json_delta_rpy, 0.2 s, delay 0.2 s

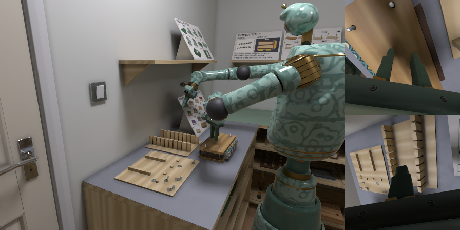R 660 -28 230, 23 50 -84, 14 -87 -48, 0. L 412 66 96, 1 -1 -100, 81 -59 2, 30. Base. Camera 42 1115 507, 50 -83 -25, -85 -52 0

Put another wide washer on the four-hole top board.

{"left": {"position": {"x": 16.4, "y": 50.4, "z": -2.8}}}
